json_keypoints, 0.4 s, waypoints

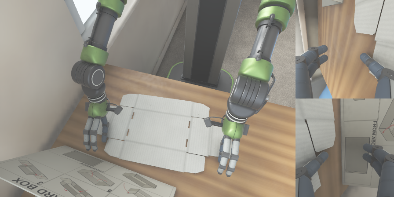R 719 -214 49, 78 20 -60, 60 8 80, 74, tips 0 -45 146, 12 46 147, -12 46 147. L 656 185 50, 80 2 -60, -60 -8 -80, 69, tips 0 42 146, 12 -44 147, -12 -44 147. Base. Camera 871 96 704, -47 -27 -84, -36 93 -10
{"right": {"points": [625.9, -237.7, 121.3, 691.0, -218.0, 11.8, 747.1, -210.4, 87.0], "thumb": [0.0, -44.7, 145.9], "index": [11.5, 46.4, 146.7], "middle": [-11.5, 46.4, 146.7]}, "left": {"points": [560.3, 182.5, 121.8, 629.7, 181.8, 14.2, 682.9, 189.0, 85.5], "thumb": [0.0, 42.2, 145.7], "index": [11.5, -44.2, 146.8], "middle": [-11.5, -44.2, 146.8]}, "base": [0.0, 0.0, 0.000]}

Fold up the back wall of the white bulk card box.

{"right": {"points": [585.3, -227.4, 127.1, 636.0, -206.3, 9.0, 704.9, -199.1, 83.6], "thumb": [0.0, -51.5, 144.9], "index": [11.5, 48.0, 146.7], "middle": [-11.5, 48.0, 146.7]}, "left": {"points": [532.1, 201.6, 127.4, 587.0, 191.8, 9.8, 654.8, 198.7, 84.1], "thumb": [0.0, 50.3, 144.7], "index": [11.5, -48.2, 146.8], "middle": [-11.5, -48.2, 146.8]}, "base": [-0.1, -0.4, 0.000]}
